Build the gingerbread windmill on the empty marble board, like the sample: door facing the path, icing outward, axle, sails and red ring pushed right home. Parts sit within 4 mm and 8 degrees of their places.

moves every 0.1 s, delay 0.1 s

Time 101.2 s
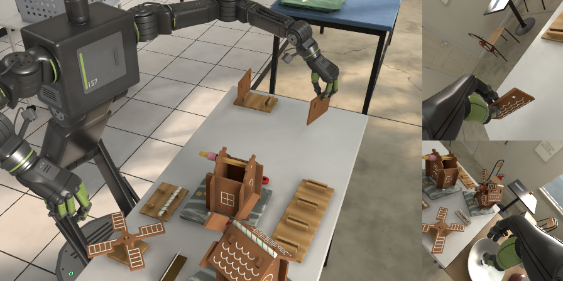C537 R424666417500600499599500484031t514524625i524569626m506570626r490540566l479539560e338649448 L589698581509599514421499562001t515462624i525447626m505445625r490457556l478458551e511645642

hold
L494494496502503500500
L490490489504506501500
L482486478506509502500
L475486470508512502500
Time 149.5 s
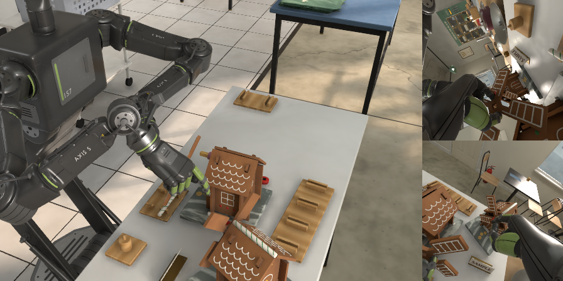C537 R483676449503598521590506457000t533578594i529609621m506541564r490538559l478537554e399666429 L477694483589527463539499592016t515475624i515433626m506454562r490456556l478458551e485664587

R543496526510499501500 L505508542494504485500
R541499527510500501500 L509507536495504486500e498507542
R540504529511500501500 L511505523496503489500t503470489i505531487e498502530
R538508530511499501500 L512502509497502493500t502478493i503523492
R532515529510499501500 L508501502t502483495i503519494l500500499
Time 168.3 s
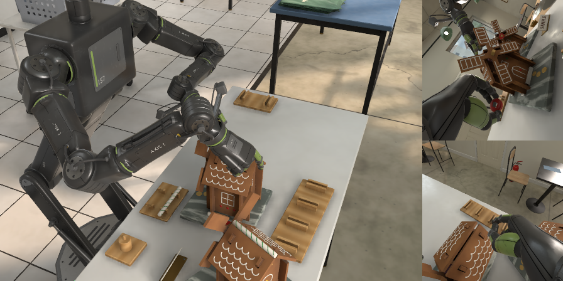C537 R513682475494587548593522470000t533578594i529609622m506541564r490538559l478538554e425671452 L503708529563573472480549585021t515472624i524435626m505437625r490457556l478459551e494687635

R510511515504504501500 L470485495492499483500e488522486
R504505507 L472485489492499483500
L475485484493500483500
L479486479493500483500
L483488476493500483500
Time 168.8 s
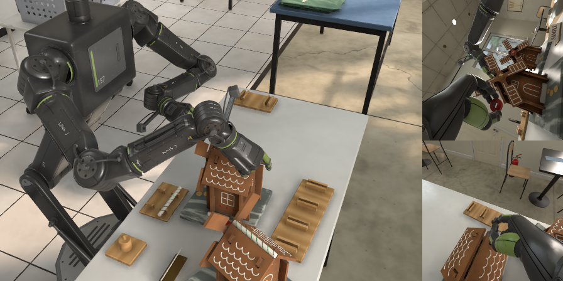C537 R518686480495585553591526467000t533578594i529609622m506541564r490538559l478538554e429674457 L489700523582546464498564577021t515472624i524435626m505437625r490457556l478459551e487699627

L488489473493500483500e495508469
L492491471493500483500e497503469
L496493470493500483500e498501471
L499496472493500485500e498500474
L501500479495500488500
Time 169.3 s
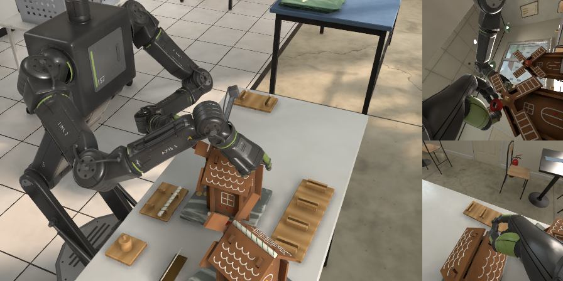C537 R518686480495585553591526467000t533578594i529609622m506541564r490538559l478538554e429674457 L485694507591513461519571568021t515472624i524435626m505437625r490457556l478459551e484703611

L502502487497501492500
L502501495498501496500
hold
hold
hold
R495501502 L503502500500501501500
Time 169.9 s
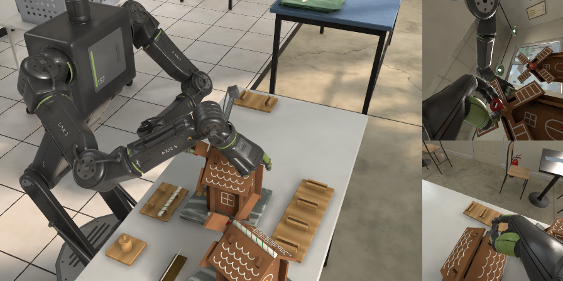C537 R518686480495585553591526467000t533578594i529609622m506541564r490538559l478537554e429674457 L486695502592502460527571565021t515472624i524435626m505437625r490457556l478459551e483703605

R491504503500501500500 L508505499500502501500
R489505504 L508504498
R489504505501501500500 L505501499
R491502504 L503499500
R493500503 L503499500t502473491i497517494
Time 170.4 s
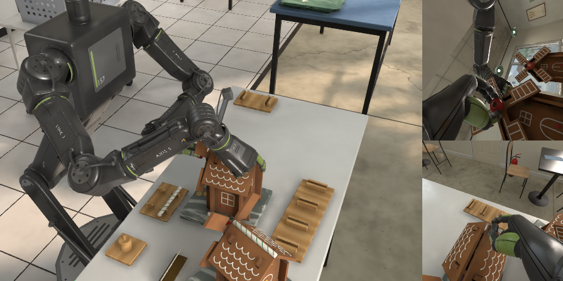C537 R514688481496584554590526466000t533578594i529609622m506541564r490538559l478538554e425677455 L489696500591503458527572564021t515472624i524435626m505437625r490457556l478459551e484702605

L504499499
L504499499
L503499500
L503499500t503476492i498515495m501509496
R499498502 Lt502481494i498513496m501507497
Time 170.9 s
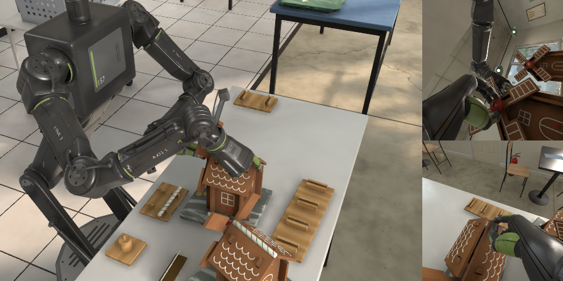C537 R512689481496584554590526466000t533578594i529610622m506541564r490538559l478538554e424677455 L491697499591503458527572564022t514473624i523435626m505437625r490457556l478459551e485702605

hold
hold
hold
hold
R498499502
L502499500498500501500
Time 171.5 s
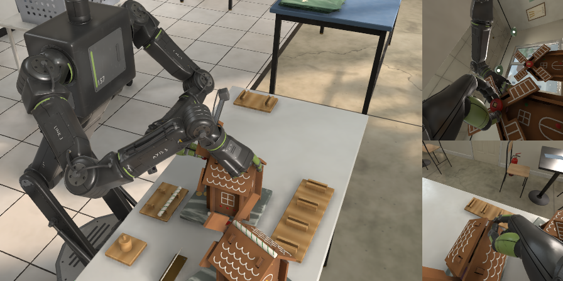C537 R512688481496584554590526466000t533578594i529610622m506541564r490538559l478538554e424677455 L491697499591503458527572564022t514473624i523435626m507436625r490457556l478459551e485702605

L504499499497500502500
L505499499
L505499499
Ri500500499 L504498500
Lt503479494
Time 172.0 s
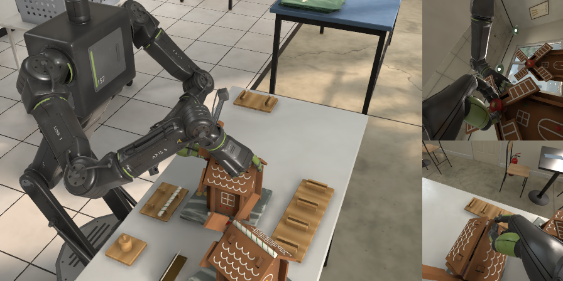C537 R512688481496584554590526466000t533578594i529612621m506541564r490538559l478538554e424677455 L493697498591503458526574562022t514473624i523435626m507436625r490457556l478459551e485702604

Ri500498501 L498499502t504477493i498515495m499509497
Ri500498501 L496499503499499500500t504474491i498516494m499510496
Ri500497501 L496499503t503476492i498515495
R500498501 Lt502481495i498513496m500507498
R503498499i500500501 L499499501
